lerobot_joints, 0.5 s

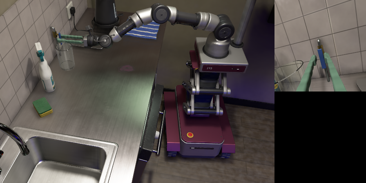R joints 86 70 22 51 -155 38 -38, 174 -943 1039, -7 -100 0, -100 7 -4, 26. Torso joints 146. Camera 1503 -500 1940, -71 0 -70, -2 100 2
{"j1.pos": 85.8, "j2.pos": 69.9, "j3.pos": 21.7, "j4.pos": 51.2, "j5.pos": -155.4, "j6.pos": 38.1, "j7.pos": -37.9, "grip.pos": 27, "t1.pos": 146.5}

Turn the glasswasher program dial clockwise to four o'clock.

{"j1.pos": 86.2, "j2.pos": 69.8, "j3.pos": 21.9, "j4.pos": 51.3, "j5.pos": -156.1, "j6.pos": 37.6, "j7.pos": -37.0, "grip.pos": 27, "t1.pos": 146.4}
